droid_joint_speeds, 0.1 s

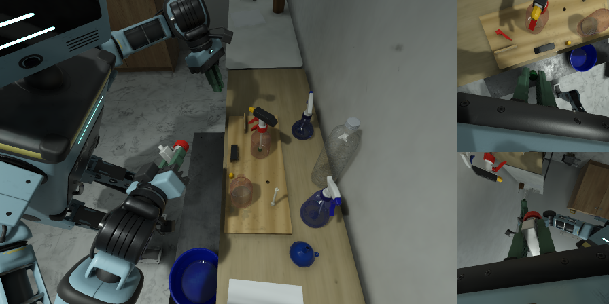R joints 74 56 -24 132 -70 51 128, 421 -111 284, 17 95 -26, -87 2 -49, 17. L joints 121 43 -61 116 -92 101 42, 497 166 255, 29 -18 -94, -50 -87 1, 13. Torso joints 322. Base. Camera 571 -417 720, -6 58 -81, 100 3 -5

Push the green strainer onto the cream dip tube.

[0.01, 0.00, -0.01, 0.01, -0.01, 0.00, 0.02, 1.00, 0.00, 0.01, 0.01, 0.01, 0.01, 0.00, 0.00, 1.00, 0.000, -0.008, -0.122, 0.00]
